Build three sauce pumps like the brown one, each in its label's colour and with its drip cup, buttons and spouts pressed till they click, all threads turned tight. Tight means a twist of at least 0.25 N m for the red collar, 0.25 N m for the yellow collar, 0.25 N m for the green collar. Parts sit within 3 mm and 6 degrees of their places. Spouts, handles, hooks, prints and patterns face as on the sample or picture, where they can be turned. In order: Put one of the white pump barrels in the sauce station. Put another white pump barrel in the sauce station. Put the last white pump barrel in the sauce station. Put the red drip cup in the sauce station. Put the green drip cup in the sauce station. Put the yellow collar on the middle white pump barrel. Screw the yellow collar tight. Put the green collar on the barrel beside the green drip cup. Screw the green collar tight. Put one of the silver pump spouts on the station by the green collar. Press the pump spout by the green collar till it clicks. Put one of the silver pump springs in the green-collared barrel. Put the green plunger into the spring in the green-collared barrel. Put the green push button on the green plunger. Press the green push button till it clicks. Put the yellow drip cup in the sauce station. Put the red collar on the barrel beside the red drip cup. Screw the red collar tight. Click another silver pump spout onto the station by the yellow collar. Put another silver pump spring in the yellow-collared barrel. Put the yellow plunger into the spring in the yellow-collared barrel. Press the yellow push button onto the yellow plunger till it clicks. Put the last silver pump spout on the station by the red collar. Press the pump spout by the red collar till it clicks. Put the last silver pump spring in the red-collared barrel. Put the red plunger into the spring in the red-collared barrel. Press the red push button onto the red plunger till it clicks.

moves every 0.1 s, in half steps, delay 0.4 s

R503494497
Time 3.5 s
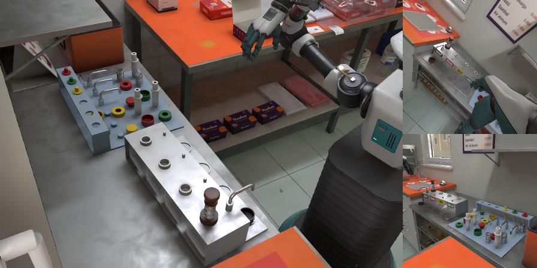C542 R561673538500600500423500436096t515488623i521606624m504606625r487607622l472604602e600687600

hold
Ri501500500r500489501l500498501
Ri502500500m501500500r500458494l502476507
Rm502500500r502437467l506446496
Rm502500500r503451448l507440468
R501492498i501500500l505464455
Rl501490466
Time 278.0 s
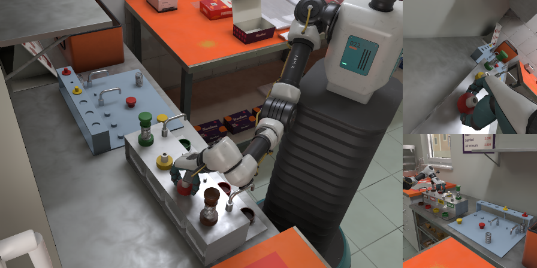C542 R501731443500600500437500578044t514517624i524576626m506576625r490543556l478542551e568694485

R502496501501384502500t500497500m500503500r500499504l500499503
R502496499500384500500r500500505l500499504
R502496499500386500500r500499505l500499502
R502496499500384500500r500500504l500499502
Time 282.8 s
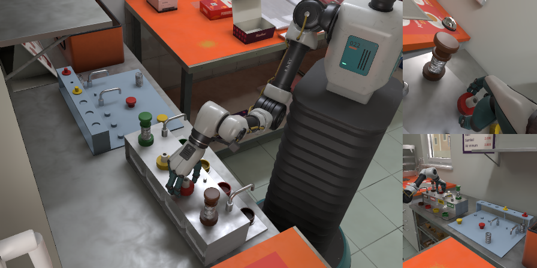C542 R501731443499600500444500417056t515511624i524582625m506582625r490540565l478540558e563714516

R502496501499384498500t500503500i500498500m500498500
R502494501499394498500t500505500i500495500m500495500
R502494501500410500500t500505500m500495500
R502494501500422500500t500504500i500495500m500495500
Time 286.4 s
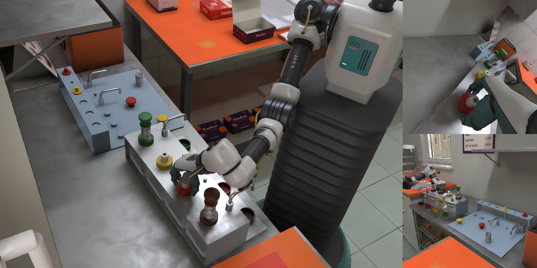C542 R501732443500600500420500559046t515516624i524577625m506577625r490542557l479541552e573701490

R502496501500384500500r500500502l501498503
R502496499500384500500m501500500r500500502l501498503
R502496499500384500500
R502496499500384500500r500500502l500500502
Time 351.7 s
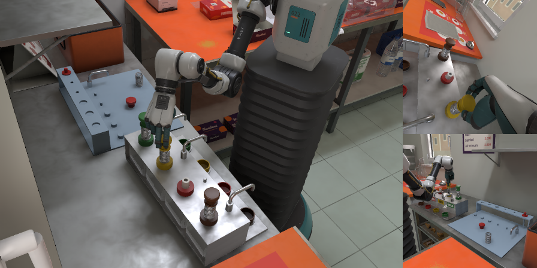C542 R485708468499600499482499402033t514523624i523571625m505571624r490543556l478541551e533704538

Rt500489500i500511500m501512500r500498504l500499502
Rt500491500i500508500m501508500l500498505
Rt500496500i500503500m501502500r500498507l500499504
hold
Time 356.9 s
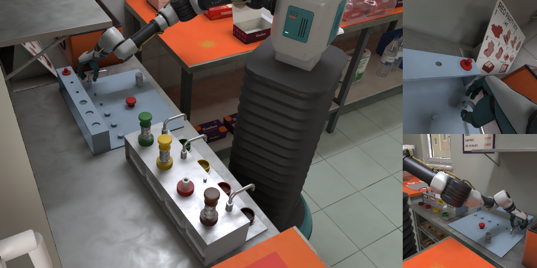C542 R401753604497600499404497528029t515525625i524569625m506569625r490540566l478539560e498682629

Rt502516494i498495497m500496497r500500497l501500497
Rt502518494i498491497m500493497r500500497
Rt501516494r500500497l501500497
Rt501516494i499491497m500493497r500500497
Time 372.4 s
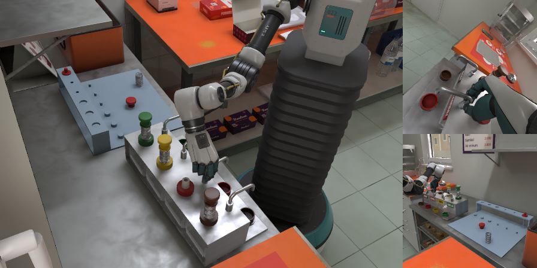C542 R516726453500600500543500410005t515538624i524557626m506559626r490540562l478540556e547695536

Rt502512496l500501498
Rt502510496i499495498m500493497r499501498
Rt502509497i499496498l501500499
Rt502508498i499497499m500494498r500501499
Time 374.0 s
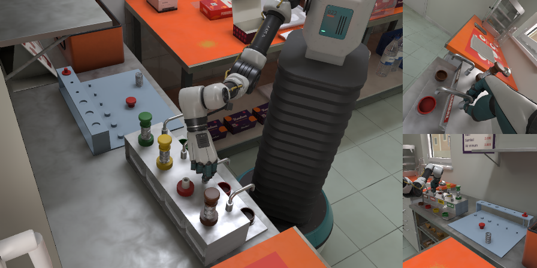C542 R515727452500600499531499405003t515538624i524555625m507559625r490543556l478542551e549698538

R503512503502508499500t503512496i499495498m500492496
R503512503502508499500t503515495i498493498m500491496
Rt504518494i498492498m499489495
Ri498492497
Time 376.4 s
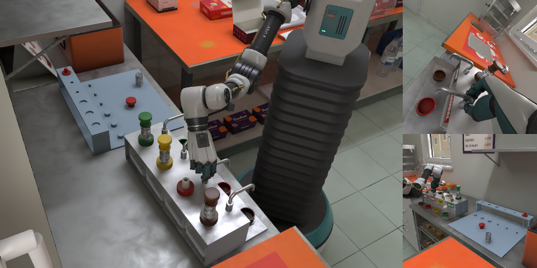C542 R515727453500600499527499404004t514538624i524556625m505557625r490543556l478542551e550699538

Rt501493500i500507500m501504500r500499504l500499504
Ri499502500m501501500l500499503
Rr500497504l500501504
R502492499r500498504l501499504
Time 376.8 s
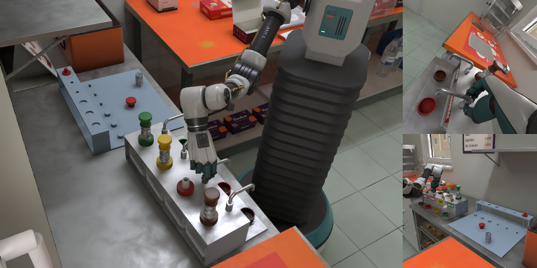C542 R516727453500600500527500404019t514530624i524564625m505565625r490543557l478541551e550699538

R502472501r500499504l501499504
R503448503500502500500t500494500i500507500m500507500
R499430511500514500500t500492500i500508500m500509500r500500502
R495424518502528499500i500507500
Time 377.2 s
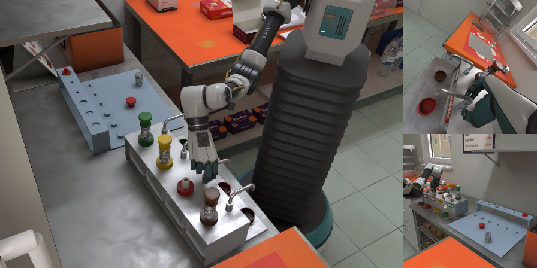C542 R516726453500600500527500404027t515526624i524568625m506567625r490540563l478540556e550699538

R491432534503536497500
R487442548505538496500
R479456564507540496500
R473464572509540493500
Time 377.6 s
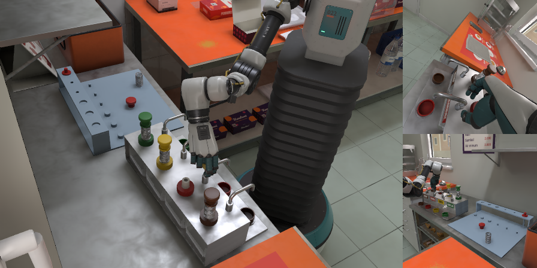C542 R515716454500600500521500402040t515520624i524575625m506574625r490540566l479539559e549697538

R471474581509538493500
R468480584509538493500
R467490588511538495500
R464496591511538495500
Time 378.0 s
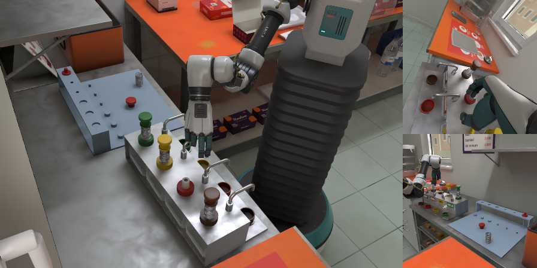C542 R511705464503600503493503400043t515518624i524576625m506576625r490540566l479539560e545700543

R462502592511538495500
R459506591512538497500
R459512589512538497500
R462516586512538499500
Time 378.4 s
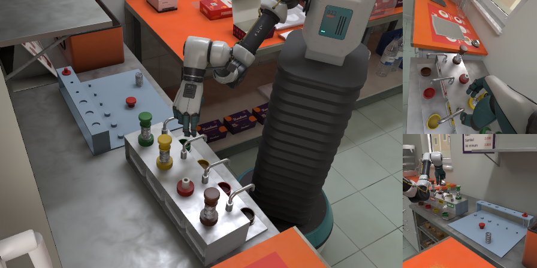C542 R504703482509599508467510406043t515518624i524576625m506576625r490540566l479539560e535702557

R460520584512540499500
R459524581512538499500
R457528581513538501500
R457528577513538501500
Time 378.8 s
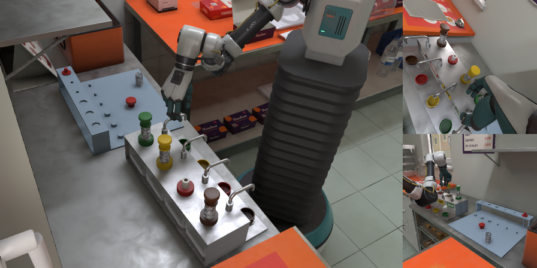C542 R494706502515598513440519422043t515518624i524576625m506576625r490540566l479539560e525699577

R455530575511538503500
R452534574511538503500
R450536573513538502500
R448538573513538502500
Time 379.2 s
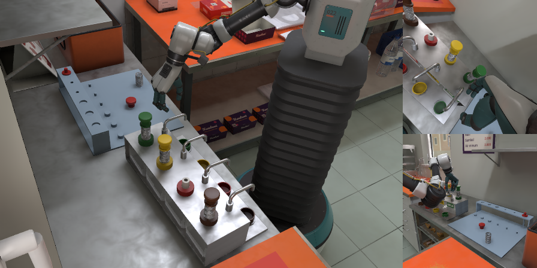C542 R486711517518597516424524440043t515518624i524576625m506576625r490540566l479539560e516689597

R448538571513538502500
R443538570515538502500
R441536571515538502500
R443536570517536501500
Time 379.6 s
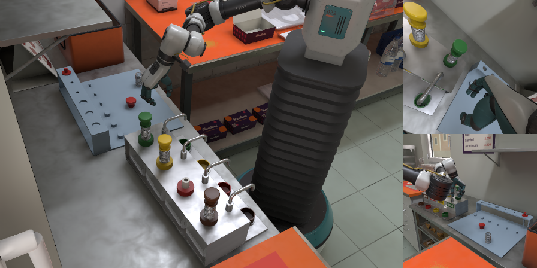C542 R475718532522596519410527465043t515518624i524576625m506576625r490540566l479539560e511674610

R445532576518536503500
R451530576520536503500
R459524581520536503500
R468520584518536503500
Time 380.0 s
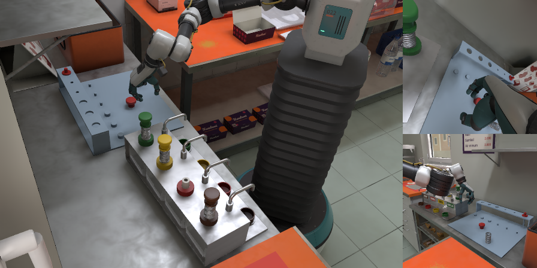C542 R463726547526594522404528493043t515518624i524576625m506576625r490540566l479539560e511675611

R477514588518536505500
R486512589518534505500
R493510591519534507500
R497508592519536507500
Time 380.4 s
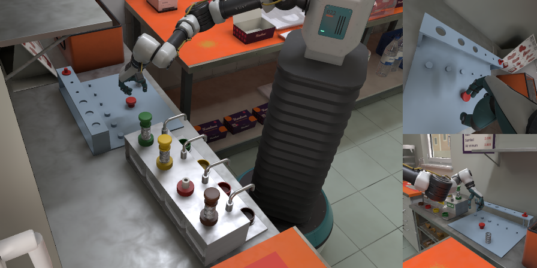C542 R453733563531591526406526521043t515518624i524576625m506576625r490540566l479539560e513679609

R504506593519536507500
R507508596519536507500
R509510597517534508500
R512514592517534508500
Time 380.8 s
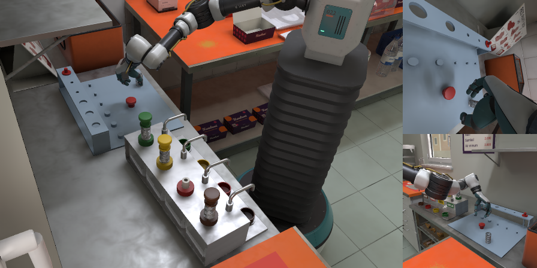C542 R449736581534589530413518546043t515518624i524576625m506576625r490540566l479539560e512675614

R511516576514528506500
R513520552509518504500
R508512529507508502500
hold
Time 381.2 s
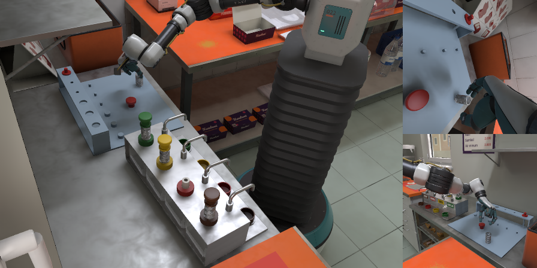C542 R449739603537587531429505571043t515518624i524576625m506576625r490540566l479539560e511668618

hold
hold
hold
hold
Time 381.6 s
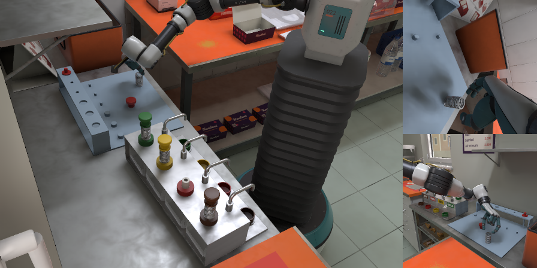C542 R450743610539586532436500577043t515518624i524576625m506576625r490540566l479539560e513672619

R506494498
R506492498
hold
hold
hold
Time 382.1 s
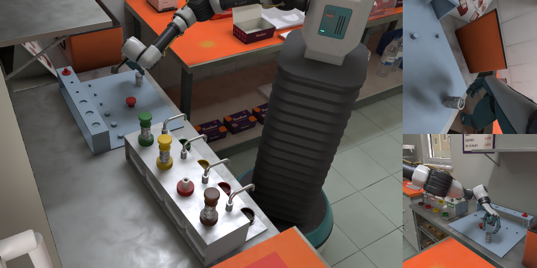C542 R451743610539586533436500576043t515518624i524576625m506576625r490540566l479539560e513672619

R505508503
R507522502
R507530502
R504528501t500506500i500494500m500494500
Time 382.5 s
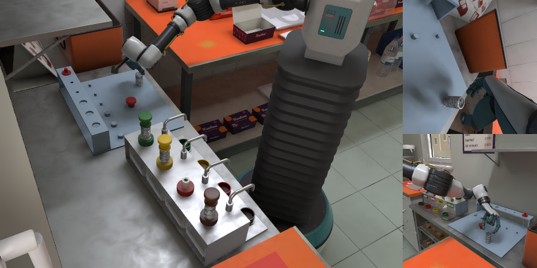C542 R451742610539586533435500576043t515518624i524576625m506576625r490540566l479539560e513671619

R504524501t500502500i500497500m500497500
R504518499t500506500i500498500r500500499l500500499
R504508499t500503500i500496500m500496500r499500500l500501500
Rm500495500
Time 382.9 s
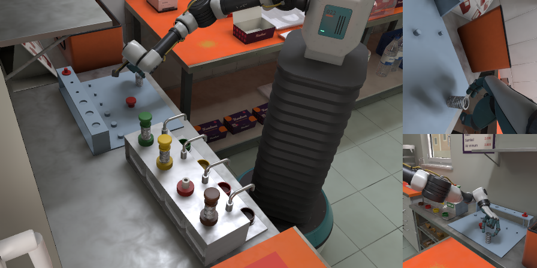C542 R451748611539586533436500576040t515519624i524575625m506575625r490540566l479539560e516680616

Rt500503500i500495500m500495500l500500501
Ri500495500m500495500
Rt500503500m500497500r501500500
Rt500501500i500499500m500499500
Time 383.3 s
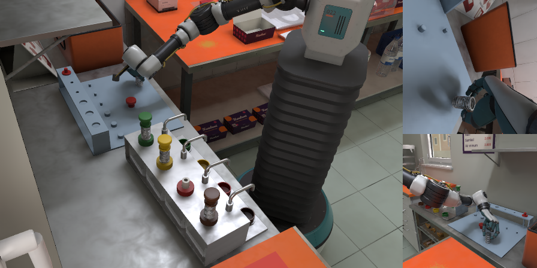C542 R451751610539586533435500576030t515524624i524570625m506569625r490540566l479539559e517684615

Rt500507499i500498499m500498499r500500498l501500498
Rt501512497i499495498m500496498r500500497
Rt501514496i499494498m500495497r500500497l501500497
R504488499t501514497i499492499m500493498r500500497
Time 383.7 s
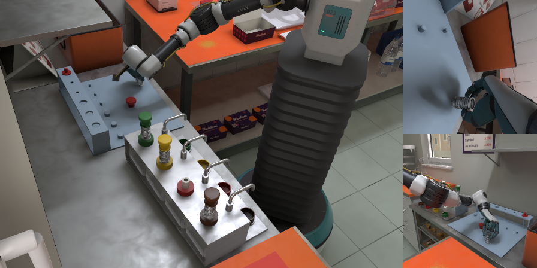C542 R451751610539586533435500576027t515525624i524567626m506566625r490540566l478539560e517684615

R505476495498498501500t501513497i499492498r500500497l501500497
R505464474497492503500t501510498i499493499m500494499r500500497
R508458441495480504500t501508498i499494498m499496498r500500497l500500498
R511454414492472502500t501509498i499495499r500500497l500500498
R513450399492468502500l500500498
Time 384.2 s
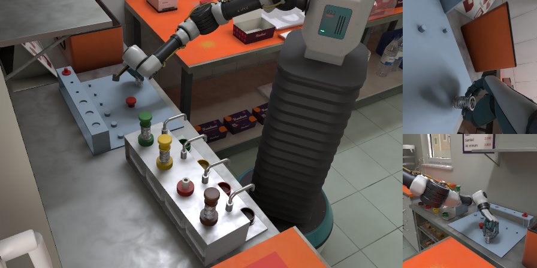C542 R451750610539586532435500576024t515527624i524567626m507565625r490540562l479539557e516682616

R513448392491466505500t501510498m500496499r500501498l500501498
R514446390491464507500
R512444390493464506500t501511497i499493498l500501499
R515444392493464506500t501513497m500494498r499501499l500501499
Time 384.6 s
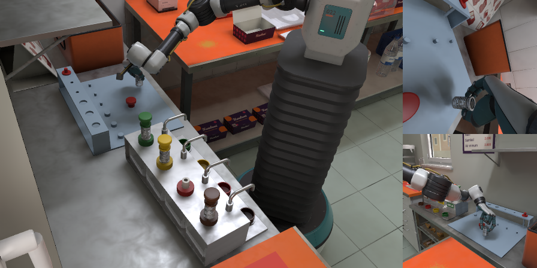C542 R452743597532588534425502566024t515526624i523567625m506565625r491540559l479539554e514675618

R515442394493464506500i499492498
R516440398494466508500r500501499l500501499
R517436399494466508500r500502499
R522432402493464510500
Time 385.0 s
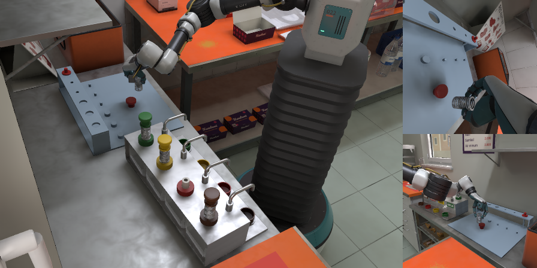C542 R454732575519591536411501545024t515527624i523567625m506565625r491540557l479540552e515682612

R525430405493464510500
R530430408495464510500
R536430407494466508500
R540434405496466507500
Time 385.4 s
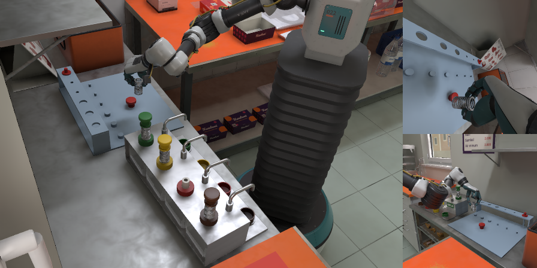C542 R457720554505594535402498521024t515527624i523567625m506565625r490542556l478542551e519692600

R543438402498466507500
R547444401499466504500
R549450401501468504500
R549456401503468503500
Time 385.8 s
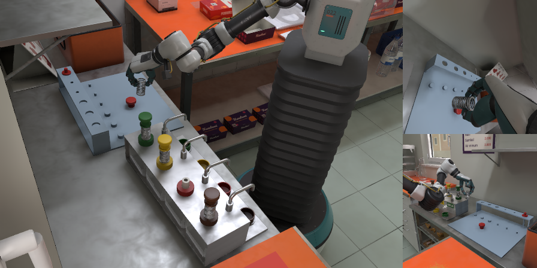C542 R463706535491595530400492497024t515527624i523567625m506565625r490543556l478542551e524700583

R550464398505468503500
R549470396507470502500
R551476394507472502500
R550482392509472502500
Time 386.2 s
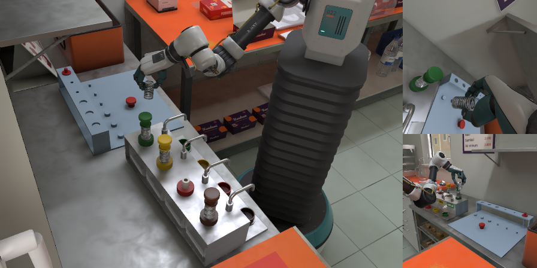C542 R472696515481595527404488474024t515527624i523567625m506565625r490543556l478542551e536703559

R550490390509472502500
R546496391509474502500
R546504391511476501500
R546510391511476501500t500513496m500495498
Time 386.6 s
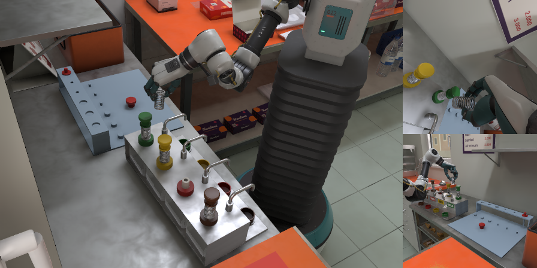C542 R482691493474593527412489454024t515527624i523567625m506565625r490543556l478542551e549699539

R544520394511478501500
R541530397511478501500
R539546404511480501500
R534562415509484502500
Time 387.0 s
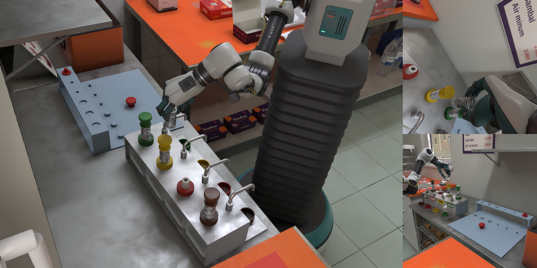C542 R491691470469590529422493438024t515527624i523567625m506565625r490543556l478542551e560691526

R526568437506488500500
R515562465502492499500
R506546486500496500500
hold
